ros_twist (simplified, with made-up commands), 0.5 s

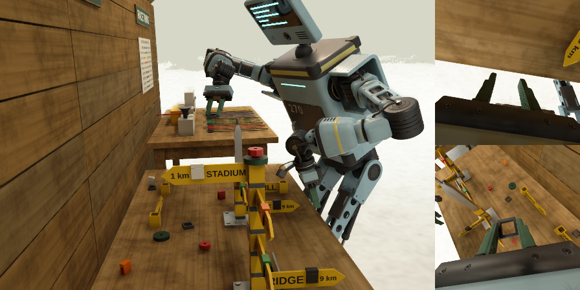R 492 -68 366, 47 45 -76, 69 -72 0, 35. L 325 365 113, -24 11 -96, -43 -90 0, 44. Base. Camera 1103 1367 610, -39 -89 -23, -91 41 -4

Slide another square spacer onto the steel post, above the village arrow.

right_twist: {linear: {x: -0.006, y: 0.271, z: 0.070}, angular: {x: 0.12, y: -0.08, z: 0.68}}
right_gripper: {position: 0.028}
left_twist: {linear: {x: 0.000, y: 0.000, z: 0.000}, angular: {x: 0.00, y: 0.00, z: 0.00}}
left_gripper: {position: 0.044}
cmd_vel: {linear: {x: 0.000, y: 0.000}, angular: {z: 0.000}}
